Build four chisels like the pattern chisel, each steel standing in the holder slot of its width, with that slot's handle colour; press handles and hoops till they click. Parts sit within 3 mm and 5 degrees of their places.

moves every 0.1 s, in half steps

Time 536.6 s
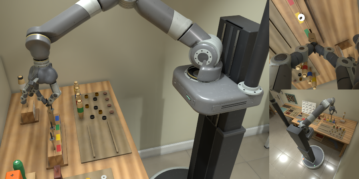C532 R409663477494600501402494517001t500487676i530594677m500511678r470595676e497558513

R500498500500464500500
R502500502500464500500
R500500498500462500500
R500500498500464500500
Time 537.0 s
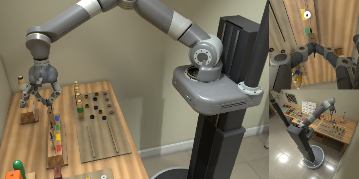C532 R409663477495600499401494488001t500487676i530594677m500511678r470595676e497560516

R498498500498464500500
R500498502498464500500
R500500502500464500500
R500500500500464500500
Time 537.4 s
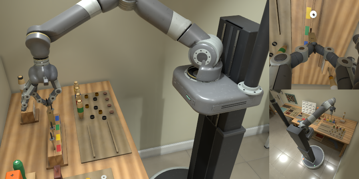C532 R409663477495600497408494461001t500487676i530594677m500511678r470595676e497561518

R498500498500462500500e497512510
R498500500500462500500
R500500502500464500500
R500498500500464500500
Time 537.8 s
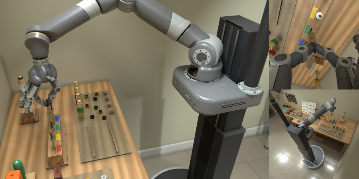C532 R408664477496600496423494436001t500487676i530594677m500511678r470595676e496563519

R500498498500464500500
R500500500500464500500
R500500500500464498500
R500500500500464498500
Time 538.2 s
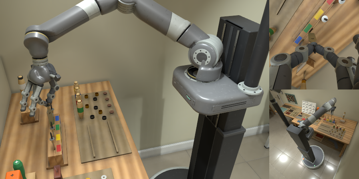C532 R408663477498600495444495417001t500487676i530594677m500511678r470595676e495565520

R498498500500464500500e495512505
R498498500500464500500
R500500500500464500500
R500500498500462500500
